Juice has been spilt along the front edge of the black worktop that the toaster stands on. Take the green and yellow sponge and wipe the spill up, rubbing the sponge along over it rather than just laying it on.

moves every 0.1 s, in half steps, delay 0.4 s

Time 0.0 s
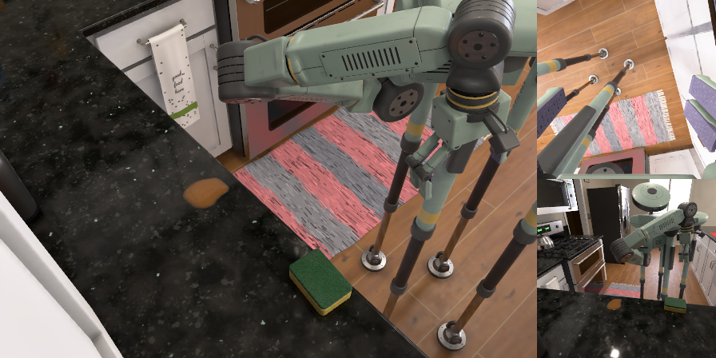C551 R567641361515598492406512468120e486622402

hold
R496502499498504501500
R489504495495510503500
R478506491493518504500
R469510487490524505500
R463512485488530507500
R459514482485532508500
R459514482485532508500
R459514482485534508500e494492536
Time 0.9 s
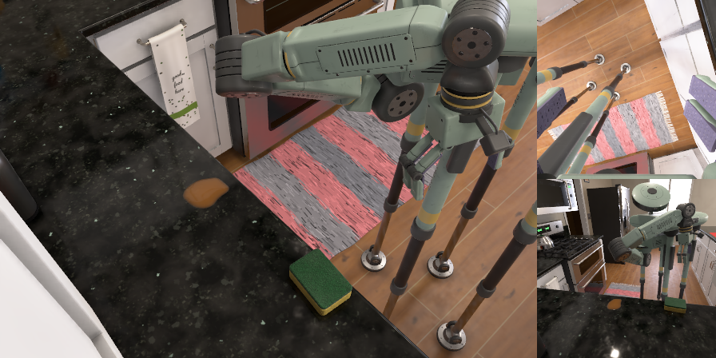C551 R564642360512598487403509476120e485622405

R459512484487534509500
R459512484487532509500
R459512482485532508500
R459514482485532508500e498494520
R459514484485534508500e493508502
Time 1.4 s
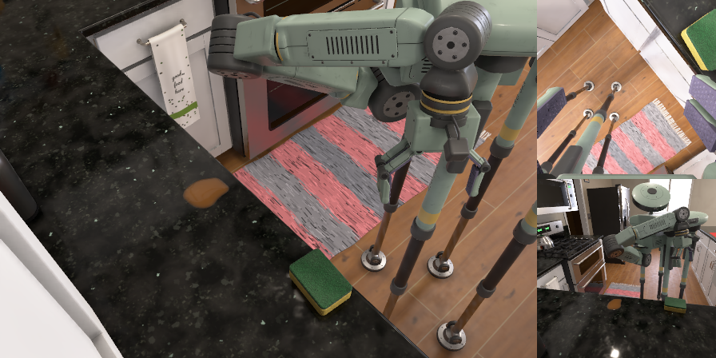C551 R552646355498596472400500508120e482619417

R459514484485534508500e496508501
R459514484485532508500e502494513
R461512484487532509500e508484517
R459512484487534509500e505490506
R459514484485534510500e498504491
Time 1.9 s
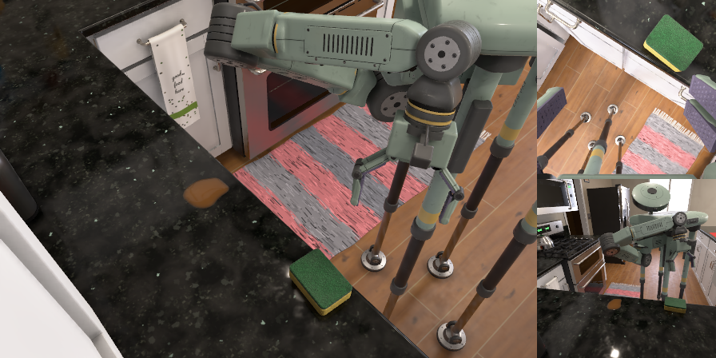C551 R541649350481591463408496538120e481618421

R461514484485532508500e499504489
R459512484485532508500e507492498
R461510484487532509500e510484501
R463512485487530509500e509492492
R469510487490526507500e501504484
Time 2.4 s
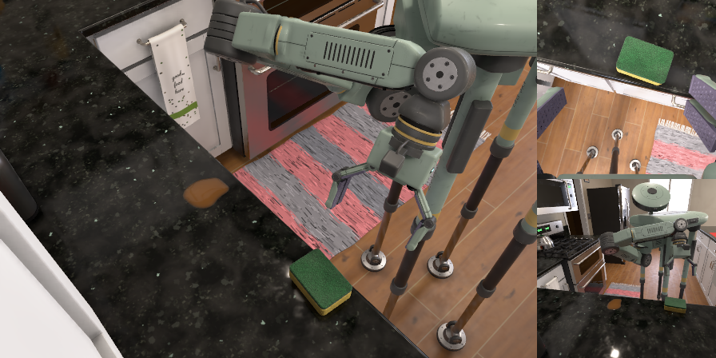C551 R531653346462584460424496564120e481617422

R478508491493518504500e497512482
R488504497495510503500e496510486
hold
hold
hold
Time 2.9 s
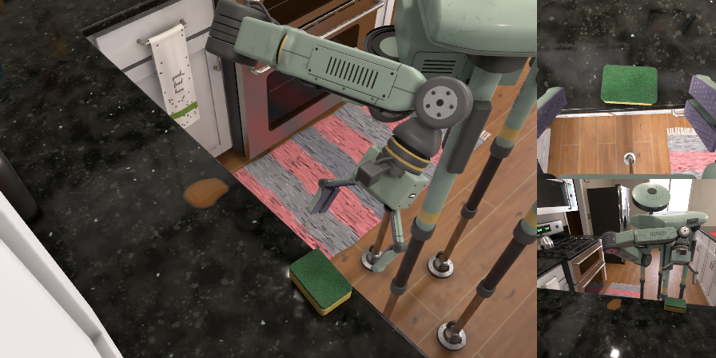C551 R522655342448577463441499581120e483616421

R493514496
R486530492
R478550489
R473562486500502500500
R475564486
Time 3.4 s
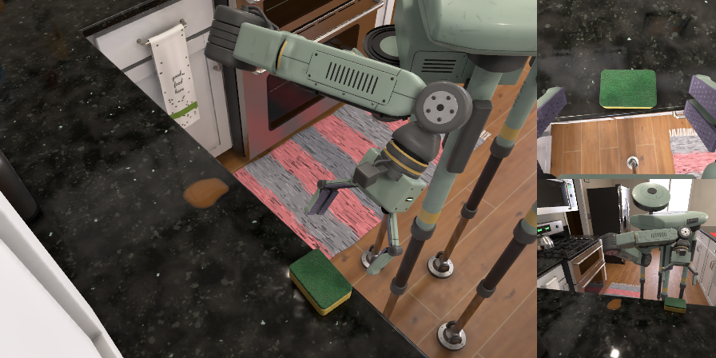C551 R521656342447576463443500582120e482617419

R481558488
R488546492e488526497
R491536495500500500460
R495524496500500500460
R498512499500500500460
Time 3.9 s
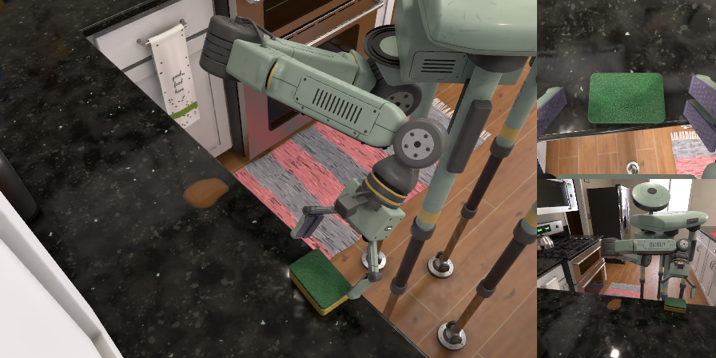C551 R515670339446576464444500583120e479622419

R502506501500500500460
R500502500500500500460
R500500500500500500464
hold
hold
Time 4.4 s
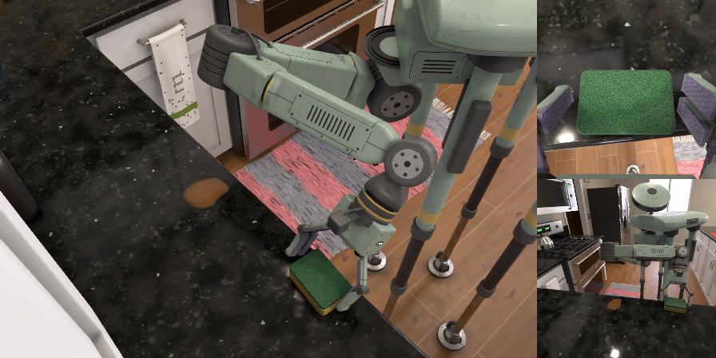C551 R513677338446576464444500583101e478627418

hold
hold
R498502499
R498490499
R498474499501500498496
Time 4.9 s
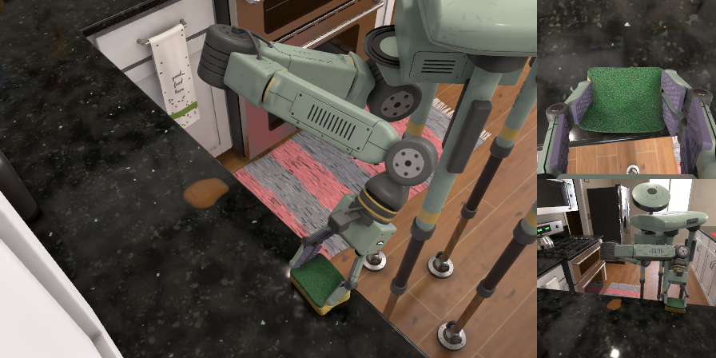C551 R514677338446576464444500583068e478626418

R495458503
R491448508
R491454510
R491464510
R494482505
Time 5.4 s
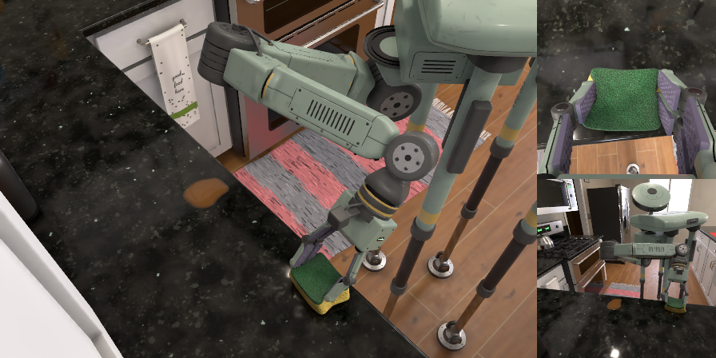C551 R513673338447576464444500583066e478626419

hold
R500500500
hold
R498500501
R488502511499496502500
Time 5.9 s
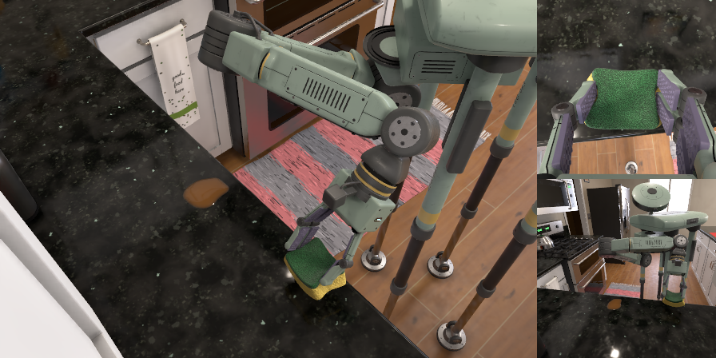C551 R511664340447576464444500583065e478623424

R474502524500494500500
R455504541500490500500
R440506555500488500500e471552598
R431508565500484500500e473568619
R429510565500484500500e482576624
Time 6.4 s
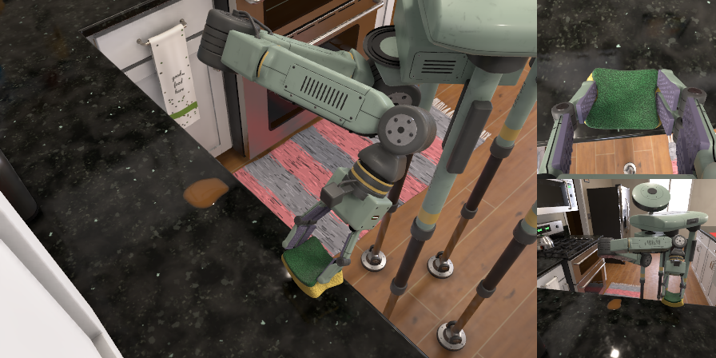C551 R509664342447576462442500582065e477624428

R428514567500482500500
R430516567500480500500
R436520561500480500500
R442522554502482501500
R454530545502490501500
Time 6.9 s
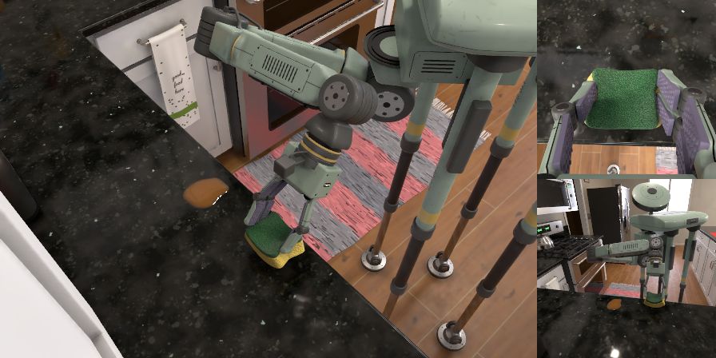C551 R493666356452576456432500574065e471638452

R462536537
R476536526
R485532516
R493522510
R496512505
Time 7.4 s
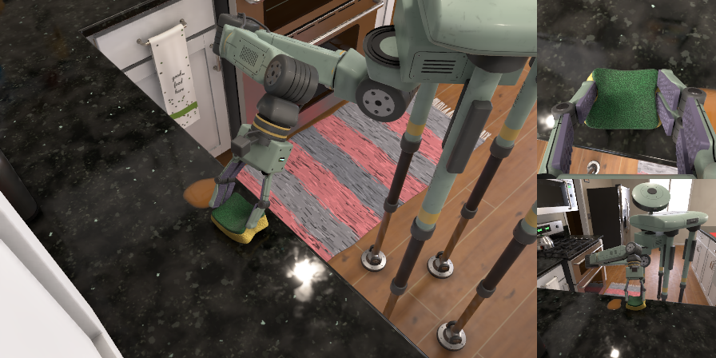C551 R478673371459576450423500563065e476659479

hold
hold
R485506514
R468506530
R445506553
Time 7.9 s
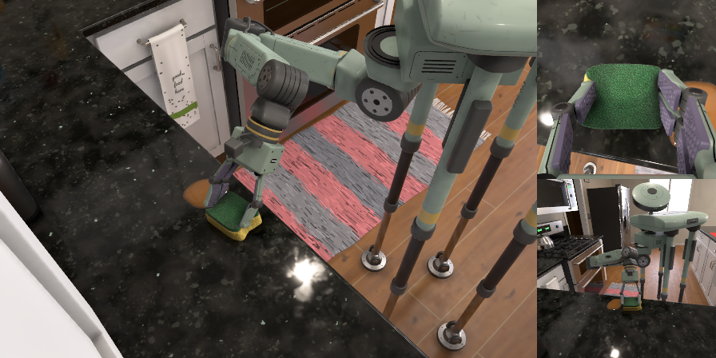C551 R476677374459576449423500563067e479665486

R428506568
R418504580e551548559
R421504579
R436506561
R457506541
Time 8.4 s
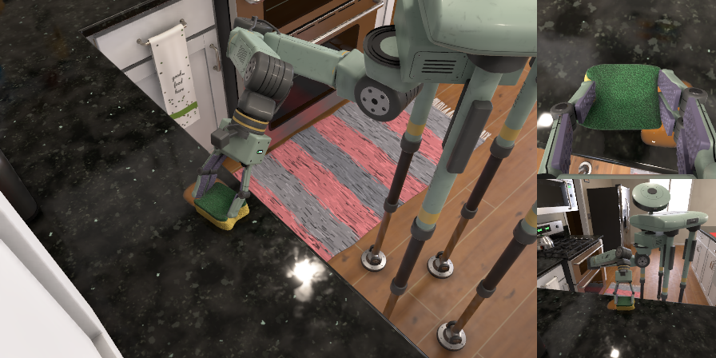C551 R466678383459576449423500563066e486671495

R486506511
R508504486
R531504457
R550506437
R558506430
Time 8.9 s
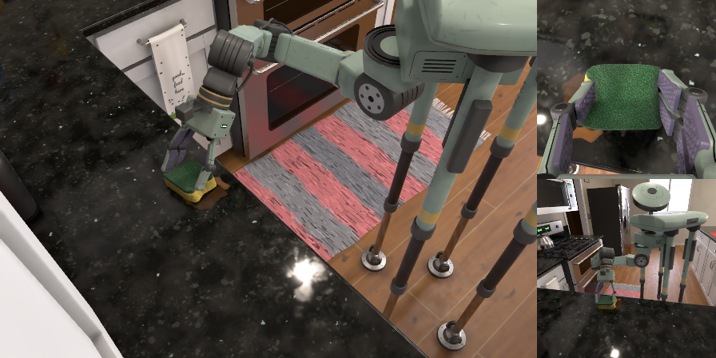C551 R452678397459576449423501563066e494678503

R558504431
R545504445
R536504463
R537504494
R542504521
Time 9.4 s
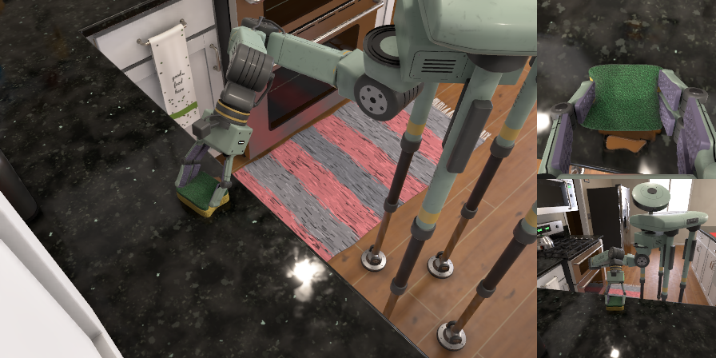C551 R462678384458576451423499564067e487673497

R521506533
R489506538
R456504556e540540543
R436504577
R428504587
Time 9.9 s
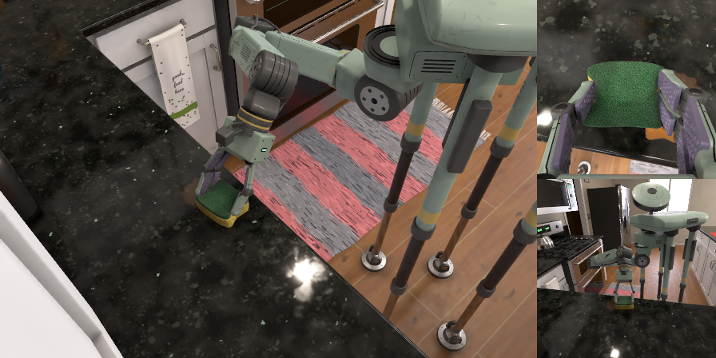C551 R472678383458576450423499564066e485670494

R427504587
R443506567
R461506547
R478506525
hold
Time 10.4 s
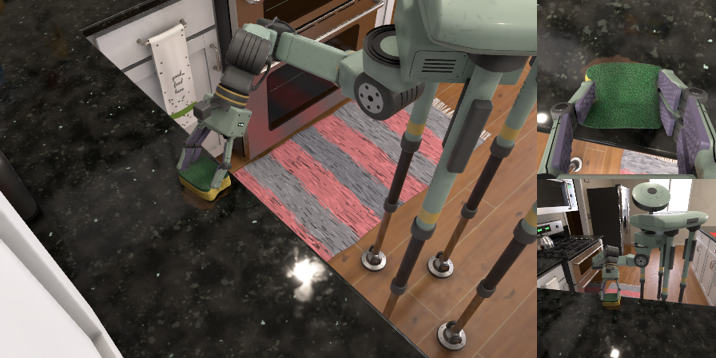C551 R459677399459576449423500563066e495678504

hold
R498504501
R501504498
R508504486
R520506466
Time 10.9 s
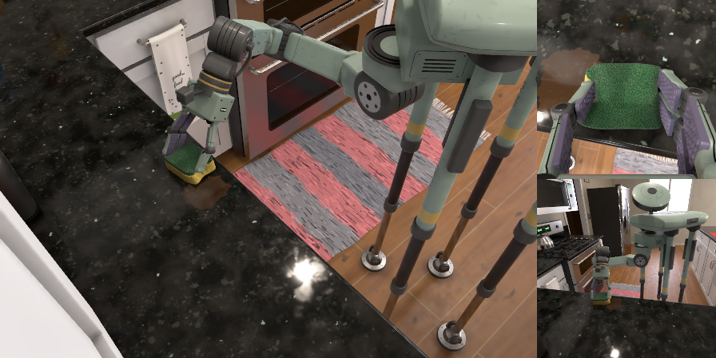C551 R452678407459576449423501563066e502682509

R538506442
R552506423
R559504413
R560504409e436466442
R562498408e432462428
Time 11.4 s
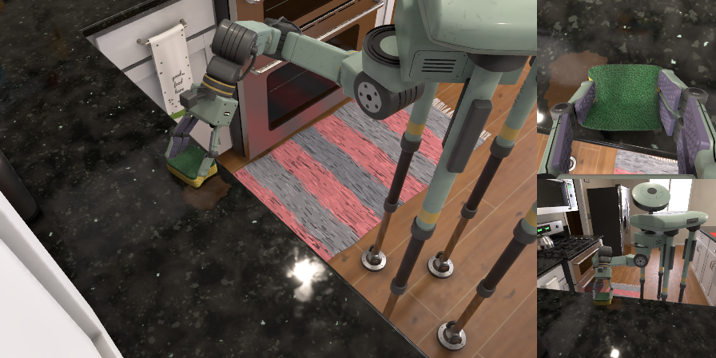C551 R456678401458576450423500564067e498679506

R563488412e435450423
R565468419
R566454425
R566456430498508499500
R570468431498516499500
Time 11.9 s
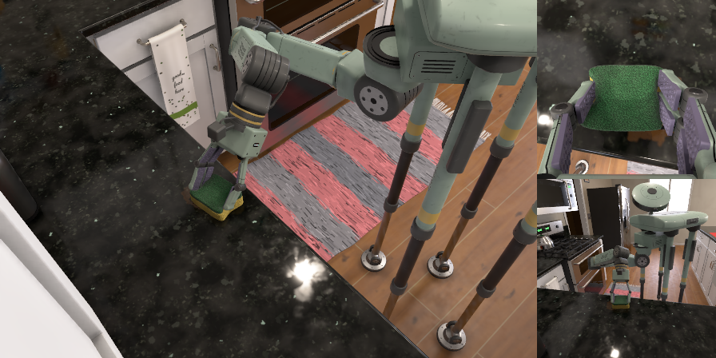C551 R471676380458576451423499564066e482668491

R575480428500520500500
R578488427500518500500
R576496426498518499500
R573506430498518499500e511434362
R567512436500518500500e519448370
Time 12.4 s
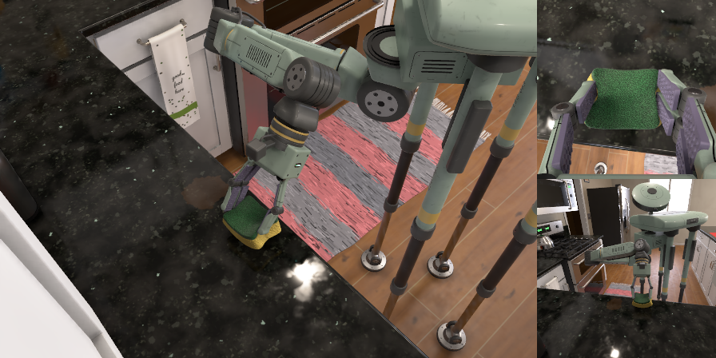C551 R487668363455576454428500570065e473649470

R558518446500516500500
R546524457498510499500
R535532466498504499500
R523536478
R517534486
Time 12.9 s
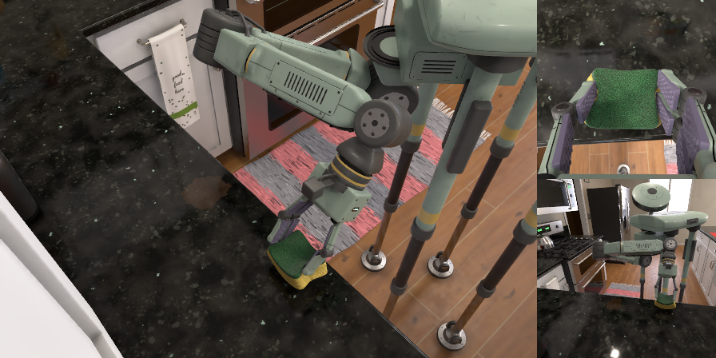C551 R507669343447576463442500582065e475626429

R510520495
R503510497
hold
hold
R500502500501498498540
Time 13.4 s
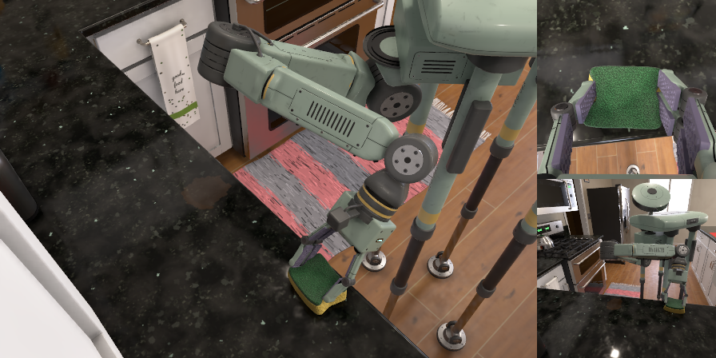C551 R513676338446576464444500583066e478626419

hold
hold
R500502500500500500500
hold
hold
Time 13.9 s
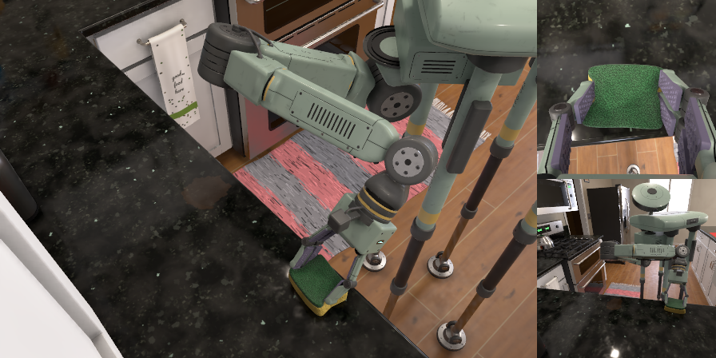C551 R514676338446576463444500583072e478626419

hold
hold
R500498500500500500513
R503486503
R508468507
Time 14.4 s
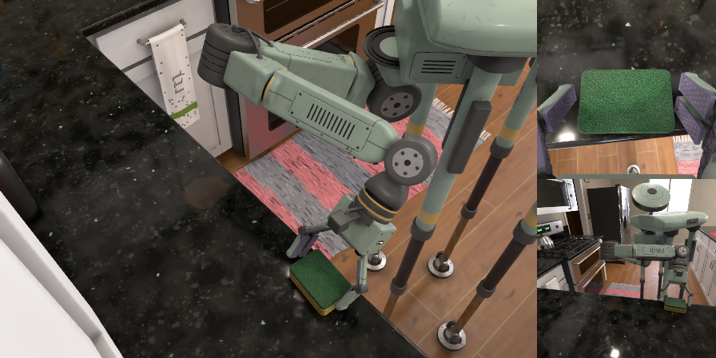C551 R514677338446576463444500583106e478626419

R517448511
R526432518
R536426525e518468497
R543426529
R545432530
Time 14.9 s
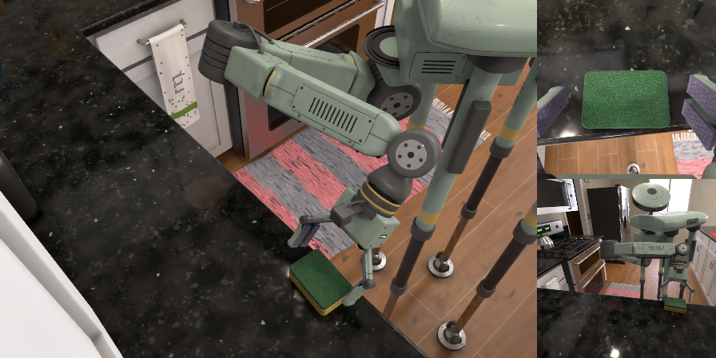C551 R515672339446576463444500583119e478625419

R544438528
R533454522
R521470514
R510486507
hold
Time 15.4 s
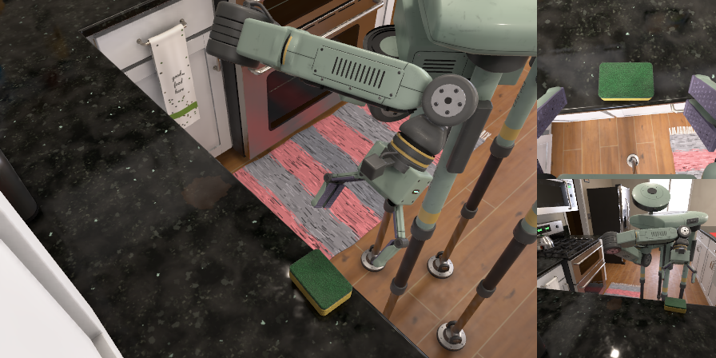C551 R526652346447576463443501583120e484614419

hold
hold
hold
hold
hold
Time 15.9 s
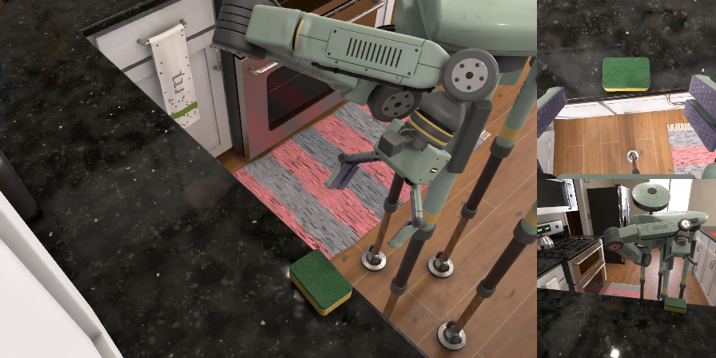C551 R529648348446576463444500583120e486612419

hold
hold
hold
hold
hold
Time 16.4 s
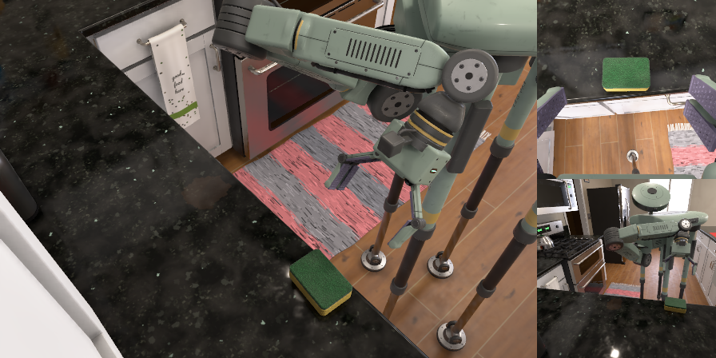C551 R529648348446576463444500583120e486612419

hold
hold
hold
hold
hold
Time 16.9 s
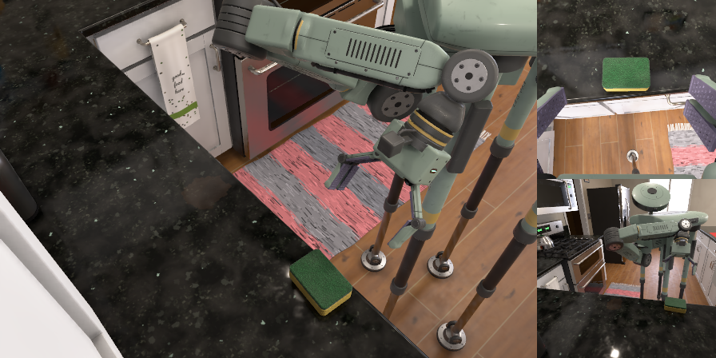C551 R529648348446576463444500583120e486612419

hold
hold
hold
hold
hold
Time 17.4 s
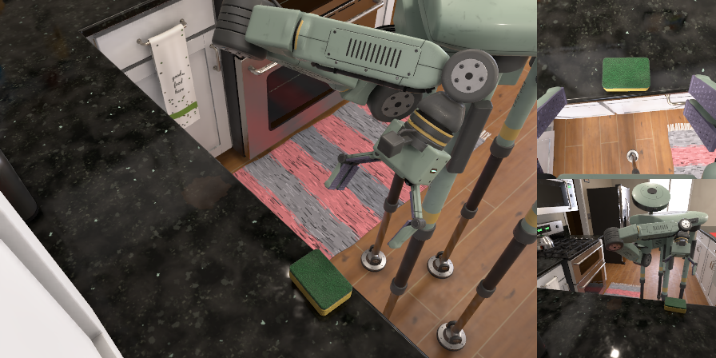C551 R529648348446576463444500583120e486612419

done
